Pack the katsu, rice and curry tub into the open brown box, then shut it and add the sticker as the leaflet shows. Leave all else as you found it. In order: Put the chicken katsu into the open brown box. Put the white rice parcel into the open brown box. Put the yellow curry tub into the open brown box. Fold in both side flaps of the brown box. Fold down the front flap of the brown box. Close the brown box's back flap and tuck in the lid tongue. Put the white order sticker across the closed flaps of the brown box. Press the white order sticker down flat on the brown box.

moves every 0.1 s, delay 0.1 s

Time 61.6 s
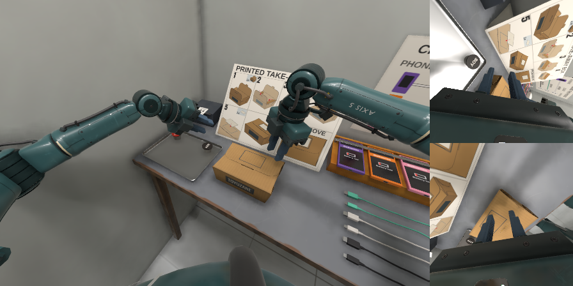C540 R539591340494600503530505405033e599547289 L489587373569560541564424503032e397567301 E508540

R501499500500499500500 L487500531496481495500
L487502531496481496500
L488502531497482496500
L488504529497482495500
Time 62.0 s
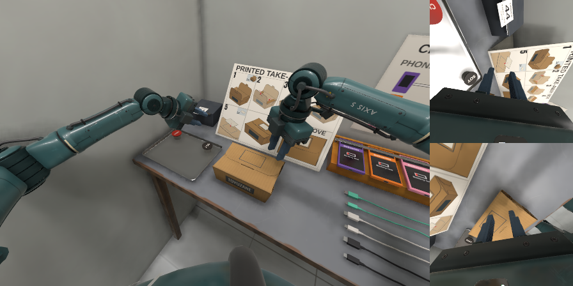C540 R540591340494600504533505406033e599547288 L483588386560558555555420523032e399567302 E508540

L488506529497481495500
L488511527497481495500
L488514526497482496500
L488517526497482496500
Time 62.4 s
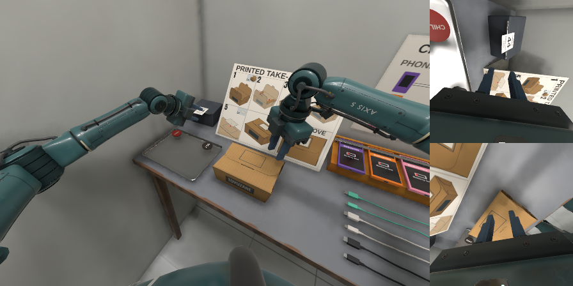C540 R540591340494600504533505406033e599547288 L478590398548557567541418540032e404569305 E508540

L489516524497483496500
L494511515498488497500
L497505506
L499502502500498500500
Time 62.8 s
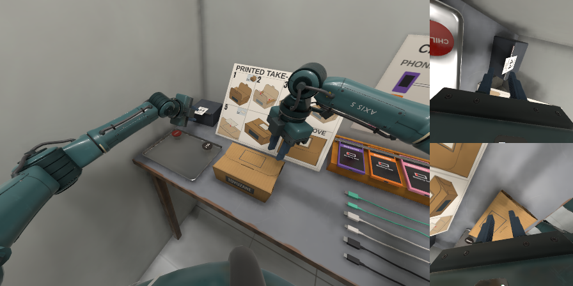C540 R540591340494600504533505406033e599547288 L474597408535558574526418552032e411572307 E508540

L499502502
hold
hold
hold
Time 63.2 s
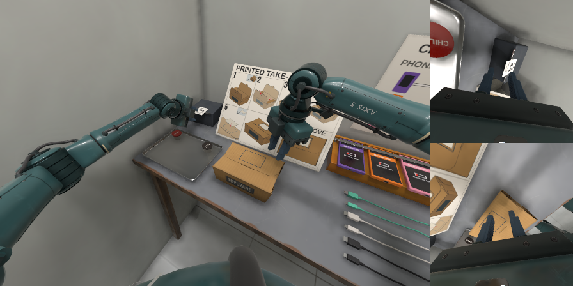C540 R540591340494600504533505406033e599547288 L473597408534558574525418552032e411572307 E508540

L504502506500501499500
L507504513
L508502514500501500500e515493508
L506500512
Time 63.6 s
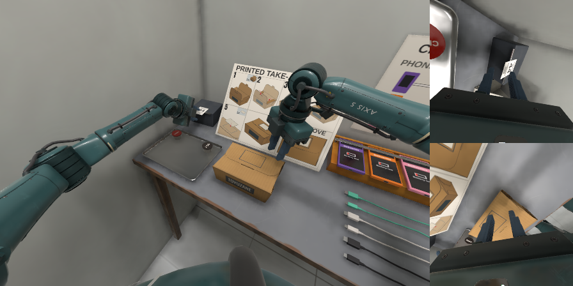C540 R540591340494600504533505406033e599547288 L475599412535557574524418552032e414572308 E508540

L505498511500501500500
L505499509
L503498506
hold
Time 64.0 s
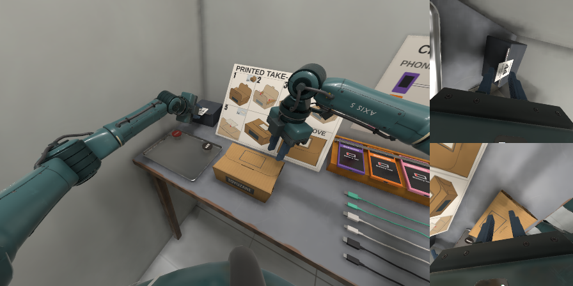C540 R540591340494600504533505406033e599547288 L478598416536558573525418552032e420569311 E508540

hold
hold
R501500500500500500468 L500500500500500500468
hold
R500500500
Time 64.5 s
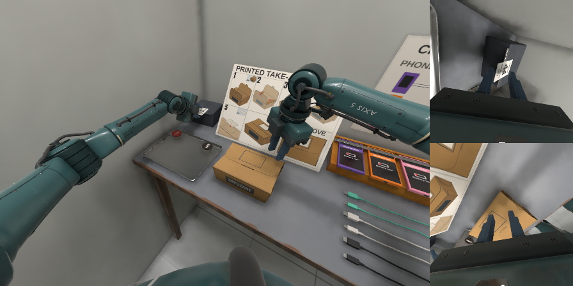C540 R540591340494600504533505406026e599547288 L477598416536558573525418552028e420569311 E508540

hold
hold
hold
hold
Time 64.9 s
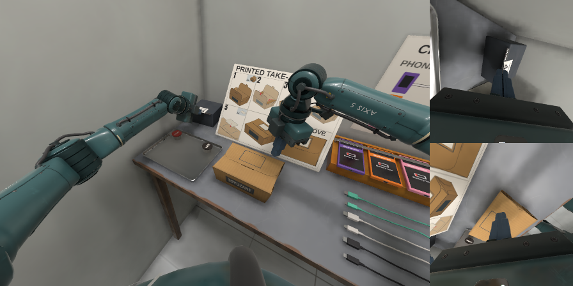C540 R540591340494600504533505406000e599547288 L477598416536558573525418552000e420569311 E508540

hold
L500496499
L499489498
L497481496500502500500
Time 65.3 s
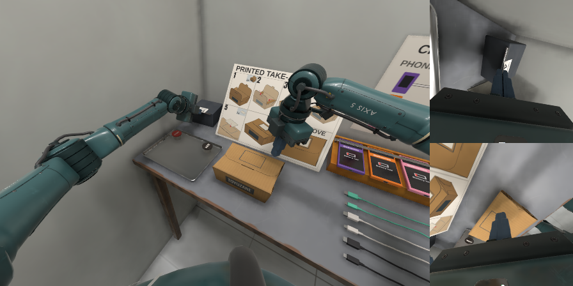C540 R540591340494600504533505406000e599547288 L478597416536558573525418552000e420569311 E508540

L496475492500507500500
L497473489500513500500
L501475484500517500500
L506481478500519500500
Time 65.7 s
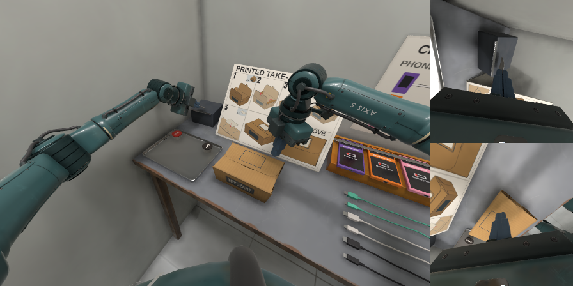C540 R540591340494600504533505406000e599547288 L476587413545558568532418548000e416566311 E508540

L513489472500520500500
L519496468500520500500
L521499467500520499500e492503496
L521499466499520499500
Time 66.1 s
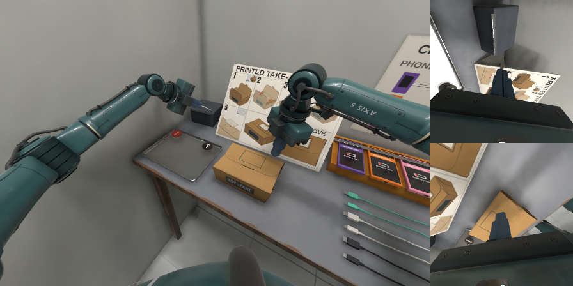C540 R540591340494600504533505406000e599547288 L482583400562557553544418537000e411566309 E508540

L520499467499520500500
L521499466500520500500
L521499467500520500500
L521500467500520500500
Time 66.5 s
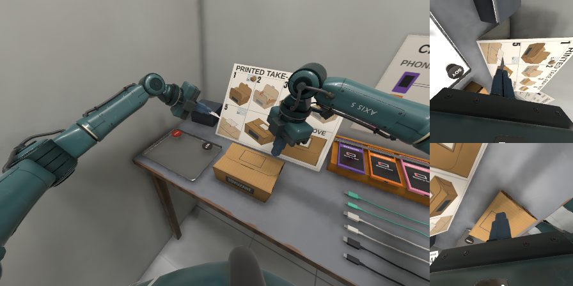C540 R540591340494600504533505406000e599547288 L491582386575557533552418523000e409567308 E508540

L521499467500520500500
L521499466499520500500
L520499466499520500500
L520500467500519500500
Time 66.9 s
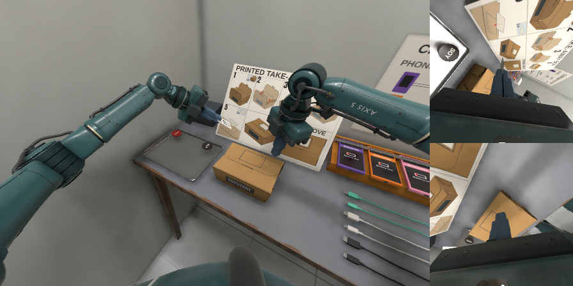C540 R540591340494600504533505406000e599547288 L500582372581557510557418507000e412569308 E508540

L521500468500520500500
L522503470500520500500
L523506473499519500500
L524510477499518500500
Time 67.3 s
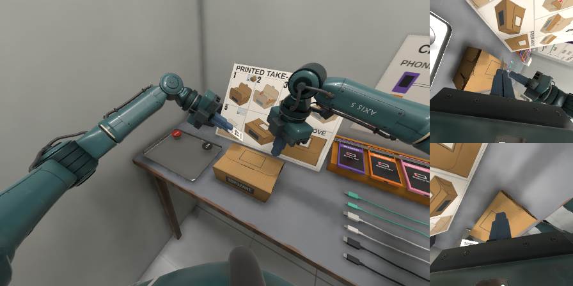C540 R540591340494600504533505406000e599547288 L510582359581557487557418490000e418570310 E508540

L525513480500518500500e528498507
L526515482500518500500
L526516484500518500500
L520513487500514500500
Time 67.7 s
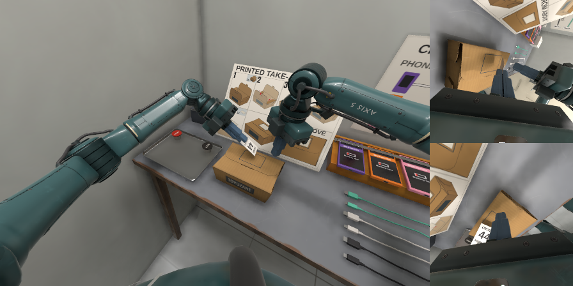C540 R540591340494600504533505406000e599547288 L520588351574557466552418476000e430570313 E508540

L510507493500507500500
L503502498500502500500
L501501500500501500500
L502501500
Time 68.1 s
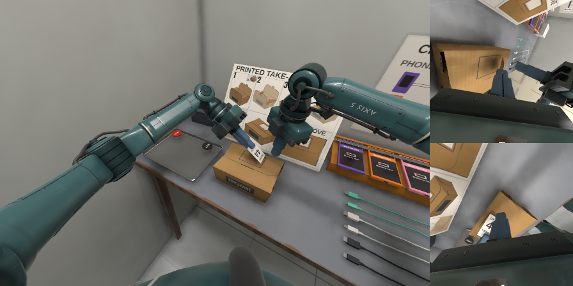C540 R540591340494600504533505406000e599547288 L525591348571557458549418471000e439570314 E508540

hold
hold
hold
R492503503 L497503500
R483507506 L495506499
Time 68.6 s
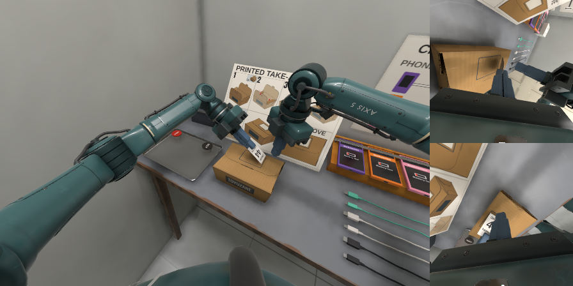C540 R540591340494600504533505406000e599547288 L525591348570557458549418471000e439569314 E508540

R478510507 L495507500500501500500
R480510507 L497507501
R486512505 L499507501
R492514503 L498508501
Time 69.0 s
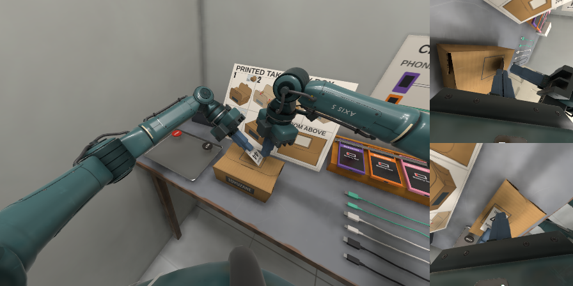C540 R532594342494600503533505406000e593549292 L523594348570557457549418470000e438571313 E508540

R497515502 L498507501
R498513501 L498506501
R499510500 L498504501
R500508500
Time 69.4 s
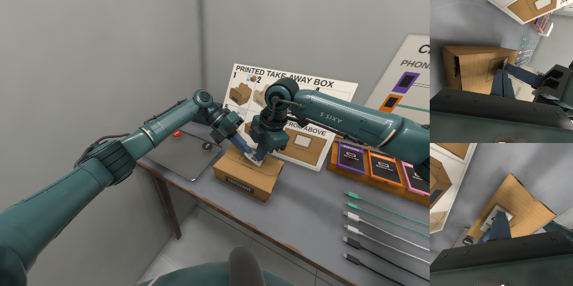C540 R530600343494600503533505406000e591551293 L523597349570557457549418470000e438572313 E508540

R501505500 L500500500
hold
hold
L500499500500500500514
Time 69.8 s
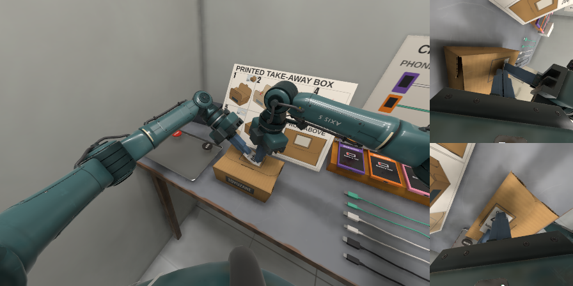C540 R530601343493600504533506406000e591552293 L522597349570557458549418470000e438572313 E508540

L500499500500500500508
L500500500
hold
L497499502
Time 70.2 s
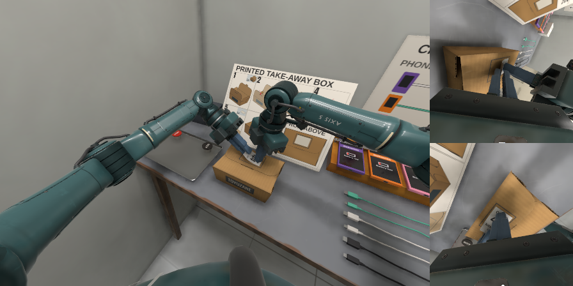C540 R530601343493600504533506406000e591552293 L523597349570557458549418470007e438572313 E508540

L493495505
R501504499499501498500 L489491506500499500500
R501504499497501496500 L486489505500497500500
R501504499496500494500 L481485504500494500500
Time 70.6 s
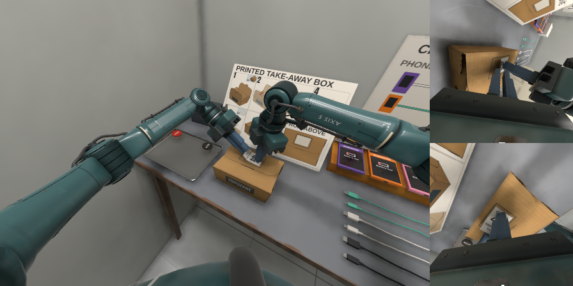C540 R530601343494600504532505406000e591552293 L520595350570557458549418470007e437571313 E508540

R501505500496500494500 L472480503500489500500
R500502500497500495500 L466475501500485500500e450500490
R500496500 L463473500500483500500e447497487
R495491503500500500500 L466475500499484500500
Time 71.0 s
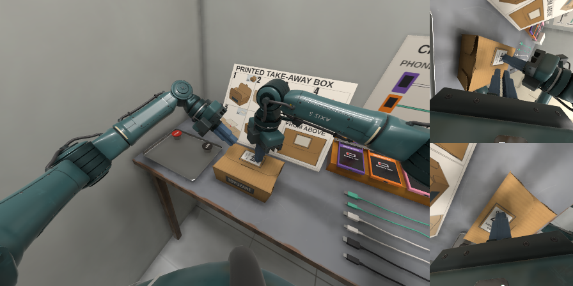C540 R530601343502600499532499405000e586550296 L509587351576558469553418478007e422571311 E508540

R486490509502500503500 L473480500499487500500
R481496511502500504500 L483487500500492500500
R485505509502500504500 L492494500
R492510505
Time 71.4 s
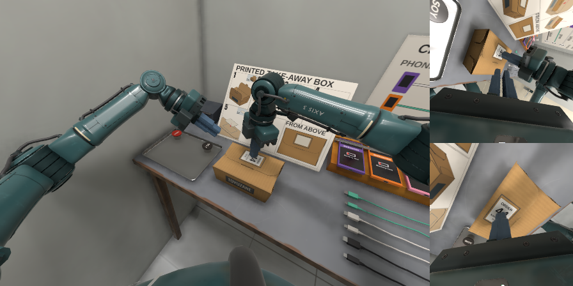C540 R525598346499600500532501405000e583549297 L497578351580558484557418489007e407569306 E508540

R498511502
R500508501499500499500
R500505500497500495500
R500504500497500494500
